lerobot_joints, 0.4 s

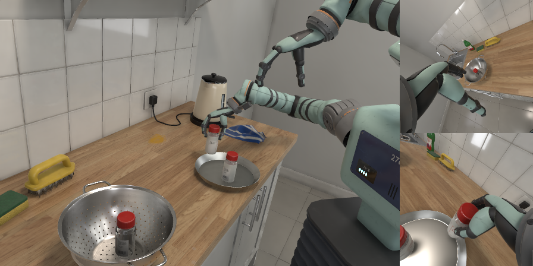R joints -15 72 31 128 89 -83 82, 393 -423 118, 16 31 -94, 90 -44 1, 36, tips 11 15 104, 17 63 105, 4 63 105. L joints 146 39 -83 85 141 -110 114, 402 -50 428, 0 0 -100, -100 0 0, 81, tips 13 10 103, 18 -89 104, 3 -89 105. Torso joints 267. Camera 750 523 583, -28 -86 -42, -96 25 13
{"right_j1.pos": -14.7, "right_j2.pos": 72.5, "right_j3.pos": 30.6, "right_j4.pos": 127.5, "right_j5.pos": 88.6, "right_j6.pos": -82.5, "right_j7.pos": 81.7, "right_grip.pos": 44, "right_thumb_x.pos": 11.4, "right_thumb_y.pos": 14.5, "right_thumb_z.pos": 104.3, "right_index_x.pos": 17.4, "right_index_y.pos": 63.0, "right_index_z.pos": 105.2, "right_middle_x.pos": 3.7, "right_middle_y.pos": 62.9, "right_middle_z.pos": 104.8, "left_j1.pos": 145.5, "left_j2.pos": 38.9, "left_j3.pos": -82.7, "left_j4.pos": 85.5, "left_j5.pos": 140.9, "left_j6.pos": -110.5, "left_j7.pos": 113.8, "left_grip.pos": 100, "left_thumb_x.pos": 12.7, "left_thumb_y.pos": 10.3, "left_thumb_z.pos": 103.3, "left_index_x.pos": 17.8, "left_index_y.pos": -89.0, "left_index_z.pos": 104.3, "left_middle_x.pos": 3.4, "left_middle_y.pos": -89.5, "left_middle_z.pos": 105.3, "t1.pos": 266.6}

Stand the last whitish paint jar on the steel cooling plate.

{"right_j1.pos": -22.3, "right_j2.pos": 63.4, "right_j3.pos": 35.3, "right_j4.pos": 135.9, "right_j5.pos": 92.0, "right_j6.pos": -82.3, "right_j7.pos": 69.2, "right_grip.pos": 26, "right_thumb_x.pos": 13.6, "right_thumb_y.pos": 32.2, "right_thumb_z.pos": 100.5, "right_index_x.pos": 16.9, "right_index_y.pos": 50.2, "right_index_z.pos": 102.2, "right_middle_x.pos": 3.2, "right_middle_y.pos": 59.8, "right_middle_z.pos": 103.9, "left_j1.pos": 145.2, "left_j2.pos": 38.9, "left_j3.pos": -82.8, "left_j4.pos": 85.7, "left_j5.pos": 140.6, "left_j6.pos": -110.2, "left_j7.pos": 113.9, "left_grip.pos": 100, "left_thumb_x.pos": 12.7, "left_thumb_y.pos": 10.3, "left_thumb_z.pos": 103.3, "left_index_x.pos": 17.8, "left_index_y.pos": -89.0, "left_index_z.pos": 104.3, "left_middle_x.pos": 3.4, "left_middle_y.pos": -89.5, "left_middle_z.pos": 105.3, "t1.pos": 268.5}
